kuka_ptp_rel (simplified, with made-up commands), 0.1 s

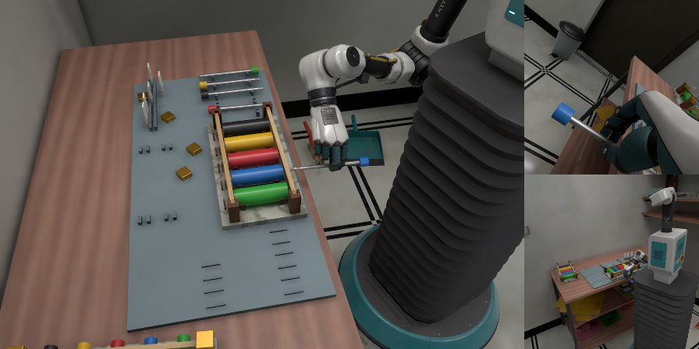R joints -2 11 120 54 -92 -53, 366 -134 876, 5 16 -98, 33 93 17, 4, tips 15 37 124, 24 56 125, 6 56 125, -10 43 56, -22 42 51. Torso joints 408. Base. Camera 873 416 1621, -34 -59 -73, -86 50 -1

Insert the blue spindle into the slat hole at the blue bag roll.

PTP_REL {A1 0.72, A2 0.37, A3 -0.87, A4 0.39, A5 0.14, A6 -0.12}
GRIP(0.0)
